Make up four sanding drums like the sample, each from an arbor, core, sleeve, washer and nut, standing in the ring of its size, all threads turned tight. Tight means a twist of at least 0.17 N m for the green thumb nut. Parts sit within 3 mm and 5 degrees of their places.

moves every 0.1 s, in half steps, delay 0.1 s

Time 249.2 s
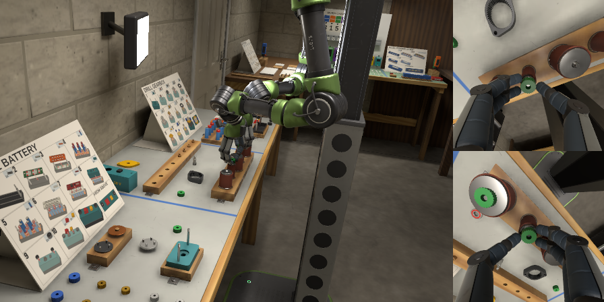C521 R526636622501600499567499425023t500479644i512520646m488518646e597569671 L517636584500600499562501579023t500521645i512481646m488481646e577567522

R499496498500356503500t500498501i500501500m500503501 L500496500501358502500i500498500m500499500
R499496498497372503500 L497496500503372503500t500501500m500498500
R497496497497388503500t500502500i500497500m500498500 L498496501504388505500t500498500i500503500m500502500
R496498498497420505500t500505500i500496500m500495500 L497498503504420505500t500496500i500504500m500504500
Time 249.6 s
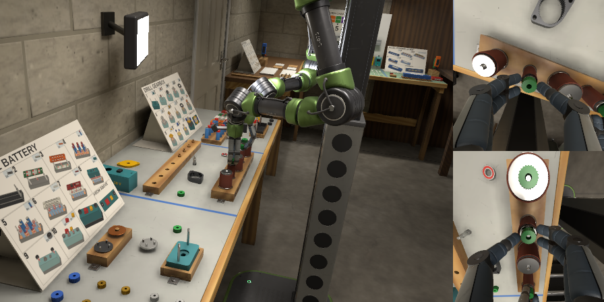C521 R527636622502600501600498493026t500478645i512521646m488521646e607564676 L517636583501600497489503599025t500522645i512480646m488480646e583562512

R496500498497456505500i500496500 L498500504505458503500t500499500i500504500
R497502500498508504500t500504500i500496500m500496500 L500502503503508503500t500502500i500503500m500504500
R500502500498550501500t500502499i500498499m500499499 L501502502501550502500t500498499m500501500
R500502503500584500500t500505497i500495498m500497498 L501502502500582500500t500491497i500506498m500504498
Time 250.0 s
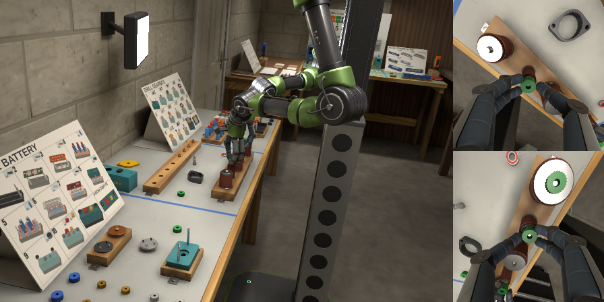C521 R526636622500600500598500522019t500482646i512518647m488516646e611563676 L517636583500600499462501592021t500522645i512484646m488484646e581561507

R500502503500610500500t500509496i500493497m500495497 L500502503500610500500t500485495i500509496m500507497
R497500503501632502500i500494498m500494498 L500500503502632499500m500508497
R498500501501646502500t500510497 L501500502502646499500
R498500501503654503500i500493498 L503498500503654497500m500508497
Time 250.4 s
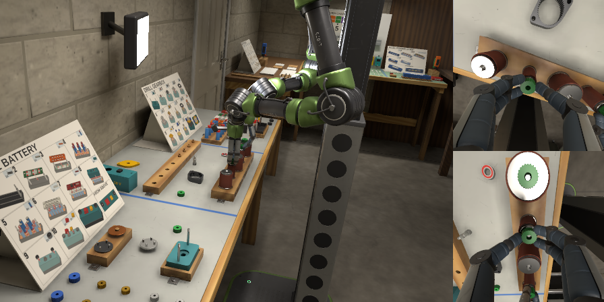C521 R526636622501600499594499466016t500483644i512516645m488515645e602566675 L517636584499600498517502599015t500518644i512486645m488485645e581564518

R500500500501656502500t500511496i500492498m500493498 L503498500503656497500
R501498502503652500500t500509497i500493498m500494498 L503498497502652496500t500491497i500506498m500507498
R503498500502614499500t500503499i500497499m500498499 L502498499499616496500t500497499i500502499m500503499
R501498502503564497500t500499500i500501500m500501500 L502498499499566496500t500501500i500499500m500499500
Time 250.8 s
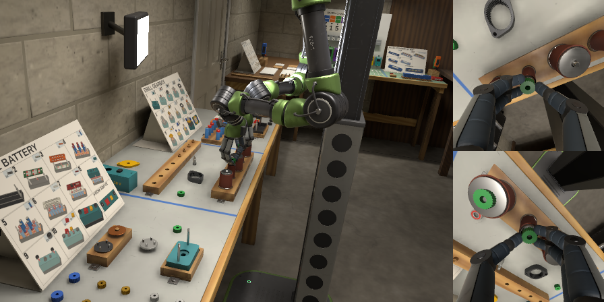C521 R526636623499600499549499413015t500483644i512516646m488515645e595570669 L517636584498600500577501564015t500518644i512486645m488485645e574568523

R502498499502490499500t500498500i500502500m500502500 L502498499499490498500t500502500i500498500m500498500
R500498497502426499500t500497500i500503500m500503500 L503498500499426498500t500502500i500498500m500497500
R502498499500378500500i500502500m500502500 L503498500500378500500m500498500
R502496499501356502500i500501500 L501496502500356500500
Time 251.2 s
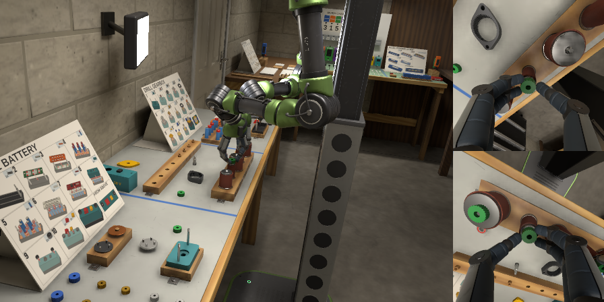C521 R526636623500600499536499407020t500480645i512519646m488517645e593571667 L517636584500600500586500552020t500521644i512484646m488483646e572569525

R502496499501346502500 L500496500500348500500
R500494497500346503500t500499500i500501500m500502500 L500494500501346502500i500497500m500498500
R499496498500356503500m500503501 L499496498501358502500
R499496498497372503500t500499501 L498496501503372503500i500497500
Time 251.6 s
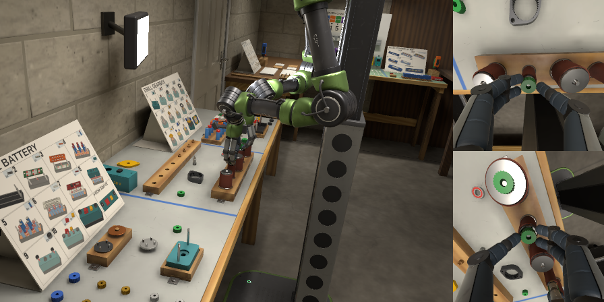C521 R526636622502600500591499458023t500479645i512520646m488518645e601567675 L517636583501600498526502597022t500521644i512483646m488481646e581565518

R497496497497388503500t500501501i500498501m500499501 L498496501504388505500t500502501i500501501m500501501
R496498498497420505500t500503501i500497501m500496501 L498498504504420505500i500503501m500503501
R496500498497456505500t500505500i500496500 L498500504505456503500
R497502500498508504500t500501500i500499500m500499500 L498502501504508502500i500504500m500504500
